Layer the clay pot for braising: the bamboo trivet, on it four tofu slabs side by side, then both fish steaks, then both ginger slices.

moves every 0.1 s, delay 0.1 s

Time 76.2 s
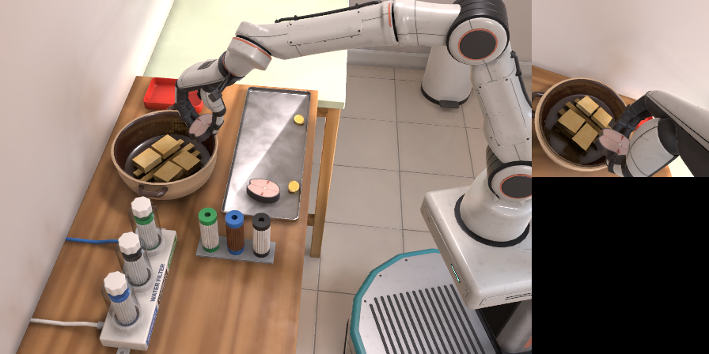C548 R463731495501600500419501558038t521536676i533595678m509596678r486560581l469559574e593643465

R471502468500508501500t500503499r500499503l501499503
R478504476500504500500t500503500i500499500r500499504l501499504
R488503486i500498500r500499504
R496500495500500501500t500506499i500497499m500496499r500500501
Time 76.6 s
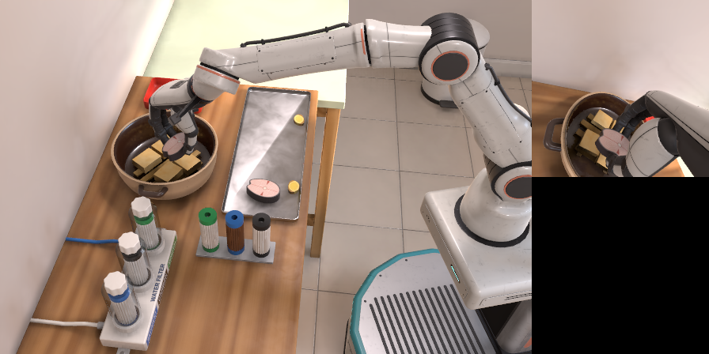C548 R453732484501600500424501564040t521535677i534596678m509596678r486559586l470557578e583649461

Rt500506499i500497499m500497499r500500499l500500499
Rt500505499l500500499
Rt500503499i500499500m500498499r499500500l501500500
R501507501r500500502l501499502
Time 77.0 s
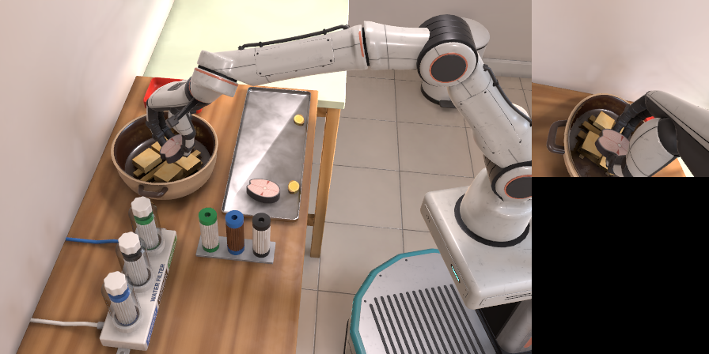C548 R453732484500600500424500564039t521535677i534595678m509595678r486559585l470557577e583649461

R501517501t500503500m500499500r500499503l501499503
R501524501t500505500m500498500
R501526500t501507499i499497499m500497499r500500499l500501500
R502522500t501506499i499498500l500501498
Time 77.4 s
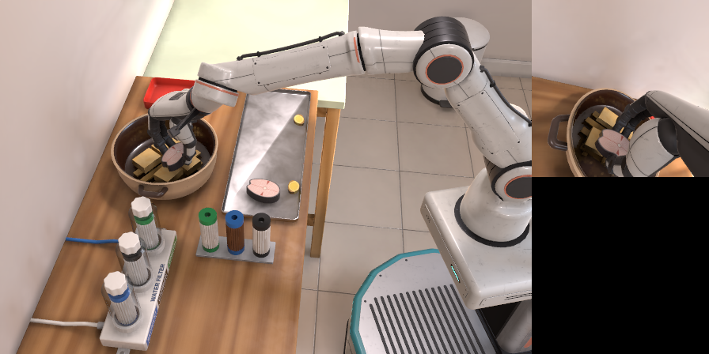C548 R453742484501600500424500564039t521535677i534595678m509596678r486558588l470556580e582651461

R501517500
R501510500t500502499i500499500m500500499r499500500l501500500
Rt500497500i500505500m500506500r500500503l500500502
Rt500492500i500510500m500511500r500498505l501498506
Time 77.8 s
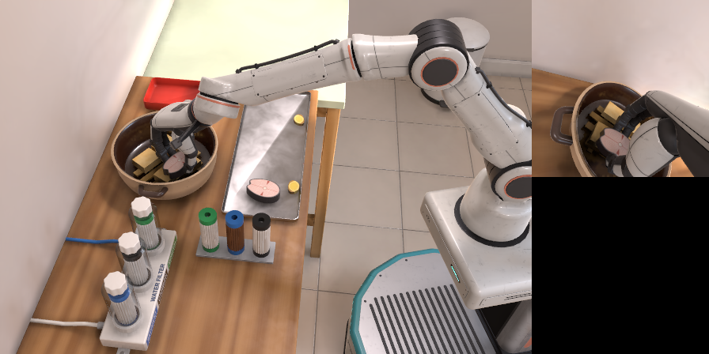C548 R453747484500600500424500564043t521533677i534597678m509598678r486558587l470557579e580652461

Rt500492500i500510500m500510500r500498505
Rt500493500i500507500r500500503
Rt500497500r500501502l500500501
hold
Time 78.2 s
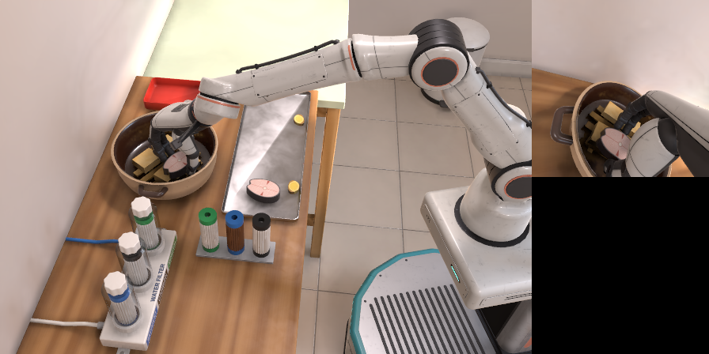C548 R453747484500600500424500564061t521525677i534608678m509608678r486557593l470555585e580652461

hold
hold
R501484500499504500500t500497500i500503500m500503500
R503468500499510500500
R509457498500514501500
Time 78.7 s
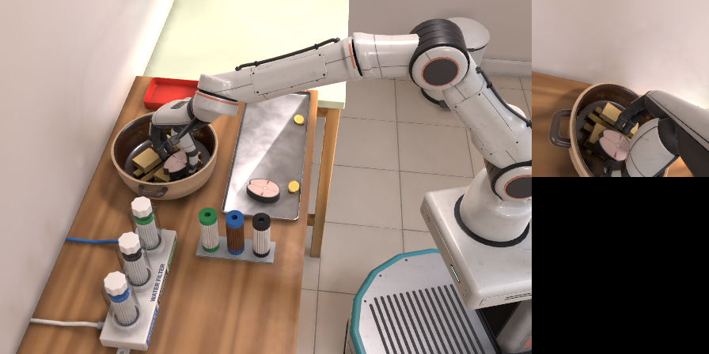C548 R453741484500600499428501570066t521523677i534610678m509610678r486557593l470555585e581651461

R517458495501517500500
R527464492500519499500
R535474490500518499500
R540484489500518499500
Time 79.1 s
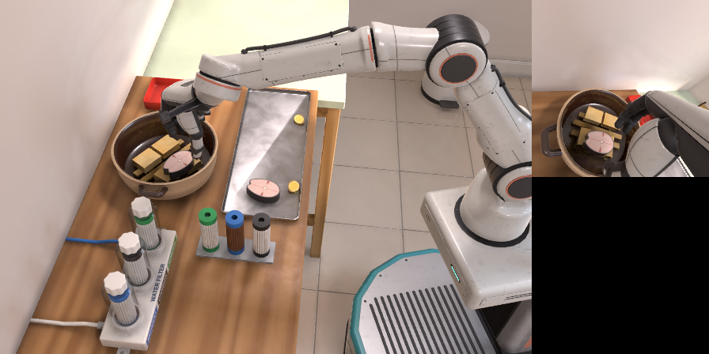C548 R464726481499600499450500586067t521522677i534611678m509611678r486557593l470555585e589645457

R542490489500519499500
R543497489500519498500
R543500488500519498500
R543505489500519498500
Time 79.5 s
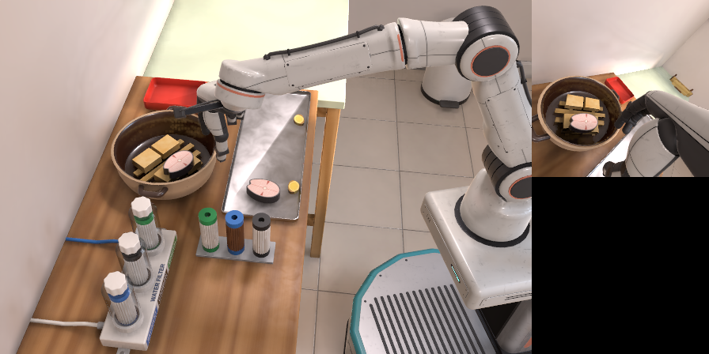C548 R482723476498600500476500597067t521522677i534611678m509611678r486557593l470555585e598640455

R543509489500519498500
R541517489500518498500
R538526490500518498500
R529537493500518498500
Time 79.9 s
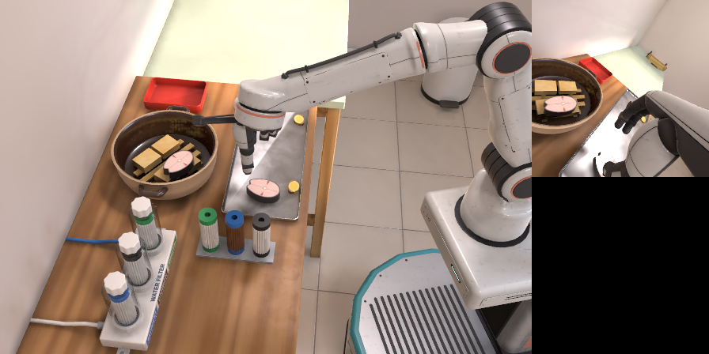C548 R499730471498600500504500600067t521522677i534611678m509611678r486557593l470555585e603638453

R517543496499517498500
R509540498499511499500
R504531500500506499500
R502515501
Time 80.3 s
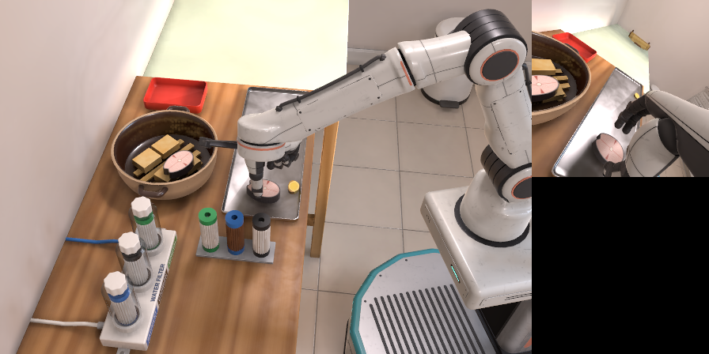C548 R504747470499600501521500598067t521522677i534611678m509611678r486557593l470555585e596641451

R501504500
hold
hold
R501500501
R502501502499501500500
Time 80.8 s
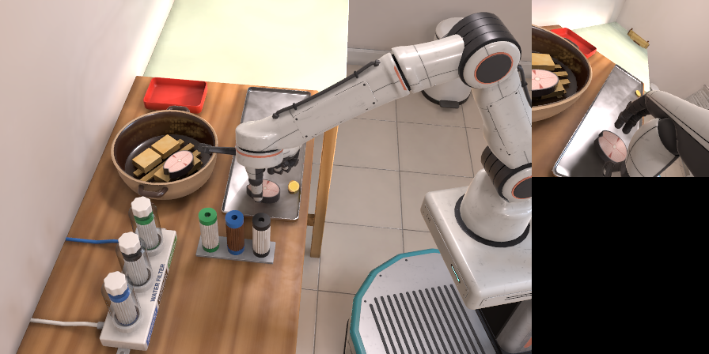C548 R504748470499600501522500598067t521522677i534611678m509611678r486557593l470555585e595642451

R503503502
R503504501500502500500
R503504501500502499500
R502504501499502499500
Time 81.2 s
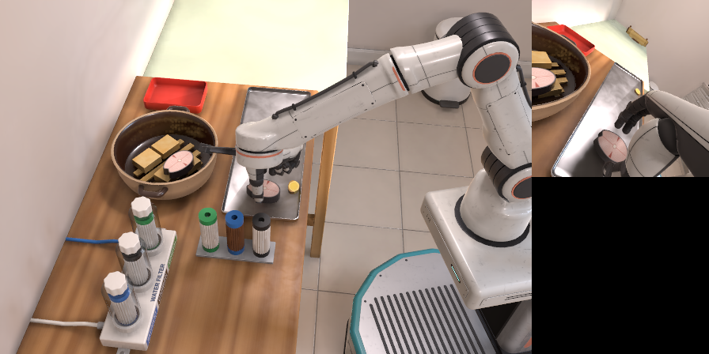C548 R504750471500600500524500597067t521522677i534611678m509611678r486557593l470555585e594642451

R502504501
R502504501
R502504501
R501504501
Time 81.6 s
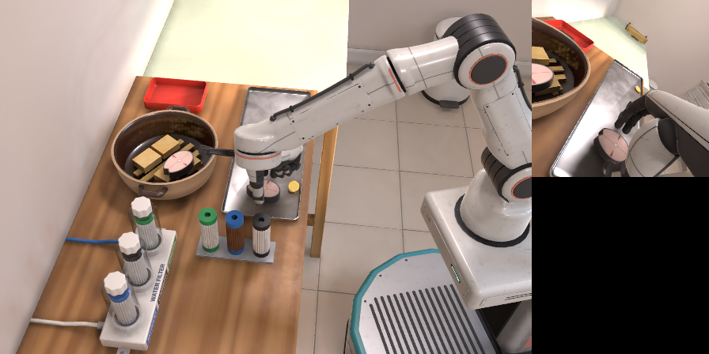C548 R505752471501600499525501597067t521522677i534611678m509611678r486557593l470555585e593643452

R501504501
R501504500
R501505500
R501505500
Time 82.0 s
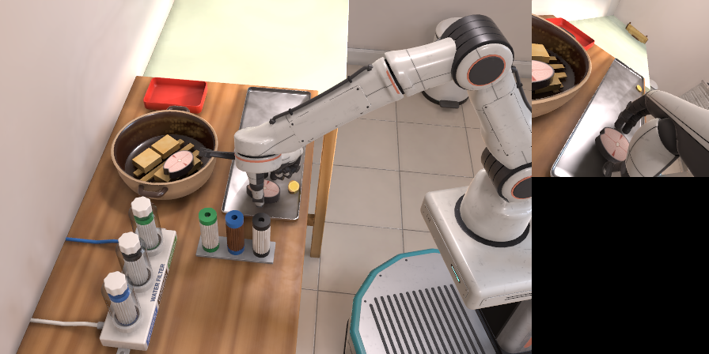C548 R505755471501600499525501597067t521522677i534611678m509611678r486557593l470555585e592643451

R501504500
R501504500
R501504501
R501499500
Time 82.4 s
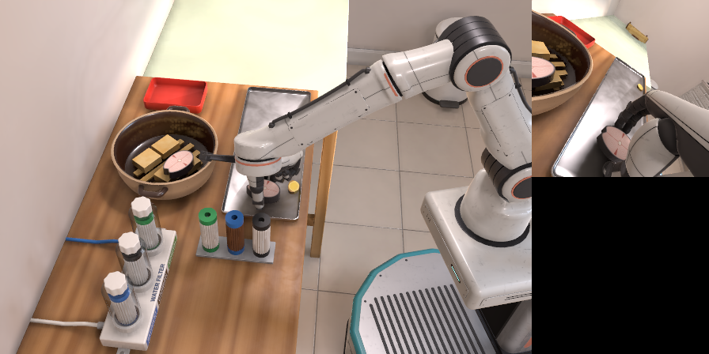C548 R505756471500600500525500597067t521522677i533611678m509611678r486557593l470555585e592643451

hold
hold
R501499501
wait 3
Rt500504500i500497500m500497500
Rt500510500i500491500m500492500
Rt500513500i500488500m500488500
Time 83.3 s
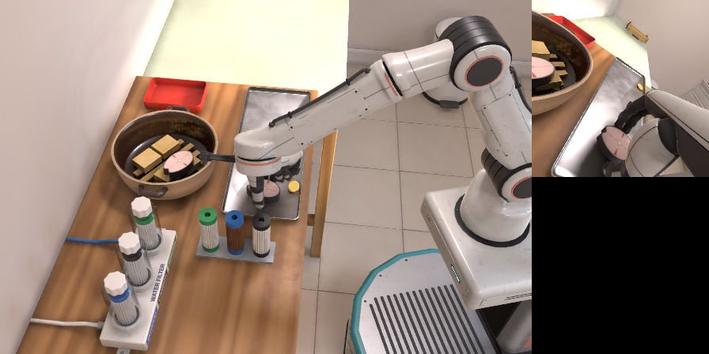C548 R505756471501600499525501597063t521524677i534609678m509609678r486557593l470555585e592643451

Rt500501500i500499500m499500500
R501499500t500504499i500497499m500498499r500500499l500501499
Rt501508498i500495499m500496499r500500496l501501496
hold
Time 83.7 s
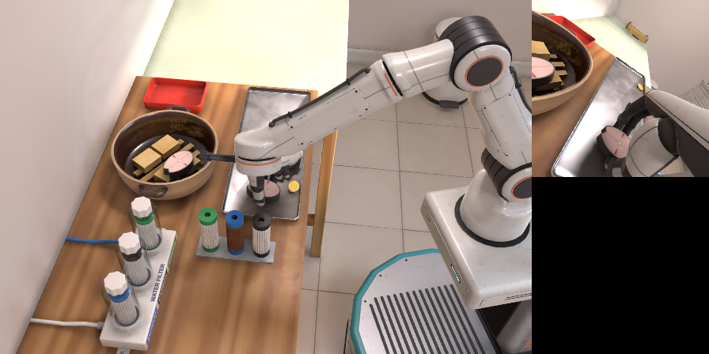C548 R505756471501600499525501597050t521532676i534602678m509603677r486557593l470556584e592643451

Rr500500496l501501496
Rr500500496l501501496
Rt500505500r500500496
Rr500501496l500501497
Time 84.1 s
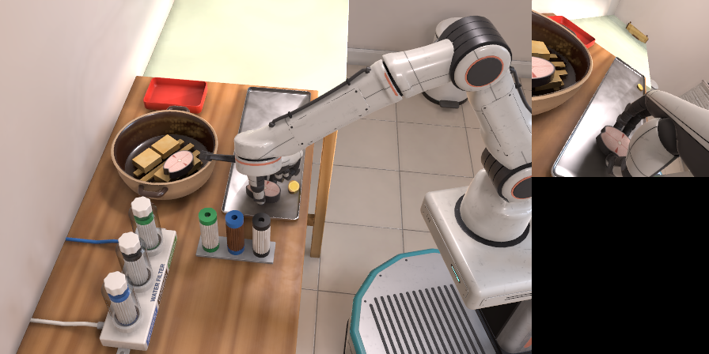C548 R505756471501600499525501597043t522535676i534600678m509600677r486557587l470557578e592643451

Ri499497500m500497500r499501496l500501497
Rt500506499i499496499r499501496l500501497
R501499501m500496499r499501497l500501497
Ri500496499r500502497
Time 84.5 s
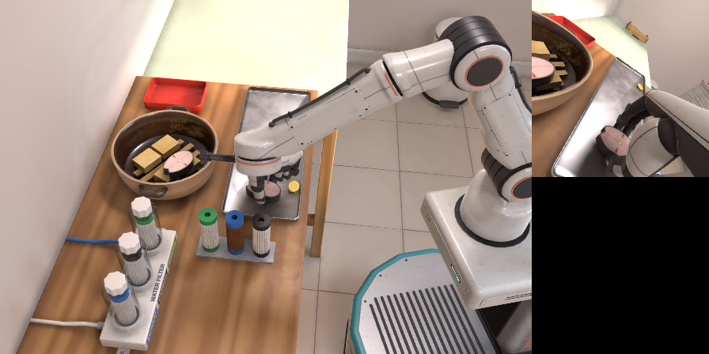C548 R505756471501600499525501597041t521536676i533598678m509599678r486558582l469558574e592643451

Rt501506499l500501498
R501499501r500502499
Rr499502499
hold
R501492500500498500500
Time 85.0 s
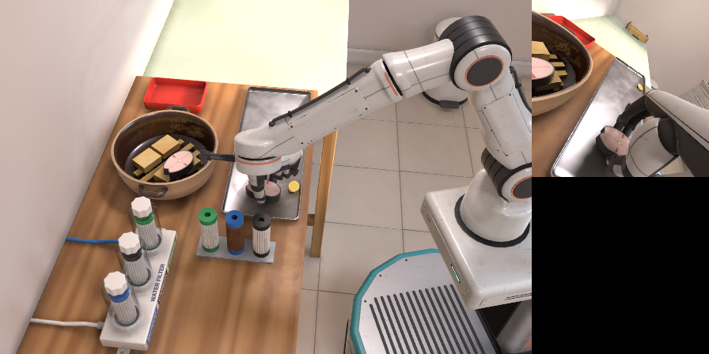C548 R505756471501600499525501597040t521536676i534598677m509598677r486561579l469560572e592643451

R501478500500493500500
R497465502500488501500
R490458505500485501500
R482461508501483500500
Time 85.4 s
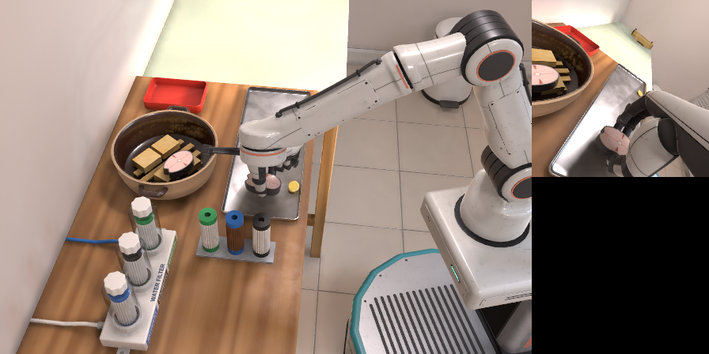C548 R504745472500600499513501599040t521537676i534598677m509598677r485561579l469560572e600639453

R473469512501482500500
R468480514500482500500
R466486515500482500500
R466490515500483501500
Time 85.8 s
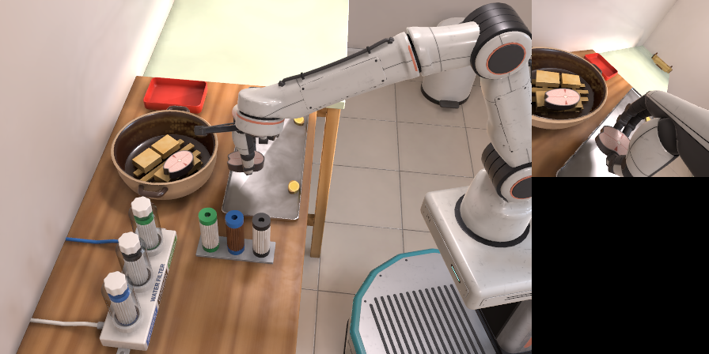C548 R491733477501600499485501599040t521537676i534598677m509598677r485561579l469560572e599640455

R465493515500483501500
R464495515500482501500
R464497515500482502500
R465499515500482502500
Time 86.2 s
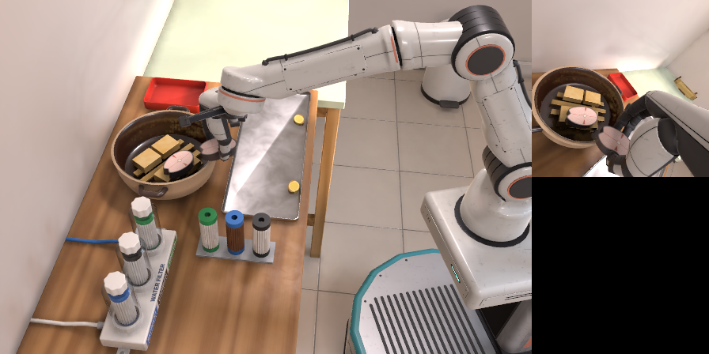C548 R475731483502600499458502591040t521537676i534598677m509598677r485561579l469560572e592643458

R464500515500482502500
R462500516500483502500
R460499517500483502500
R459500517500483502500
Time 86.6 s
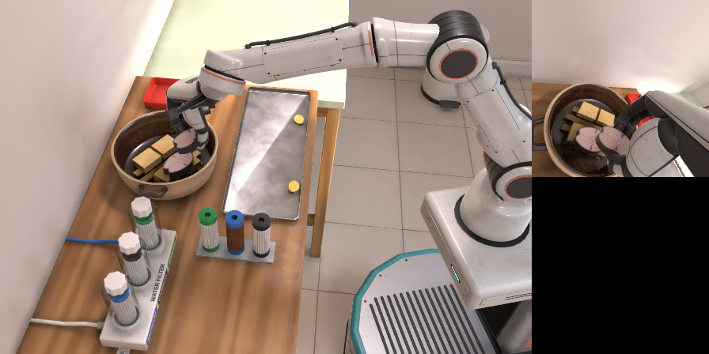C548 R458731490503600500435502576039t521537676i534598677m509598677r485561579l469560572e583650462

R457501518500483502500
R461502517500487502500
R470504513499493502500
R481503508
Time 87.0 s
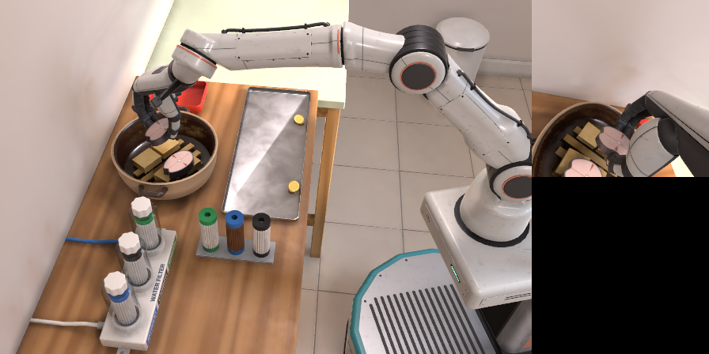C548 R441732498503600500420502560039t521537676i534598677m509598677r485561579l469560572e570663468

hold
R499499500500500502500
R501499499
hold
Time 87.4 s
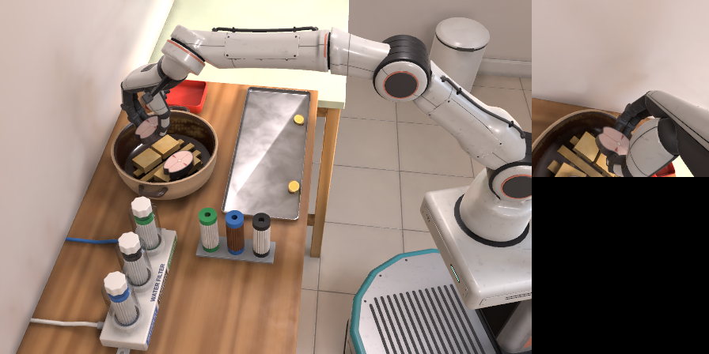C548 R437732499501600500419501559039t521537676i534598677m509598677r485561579l469560572e569664469

R501500499500500501500
hold
hold
R500508499
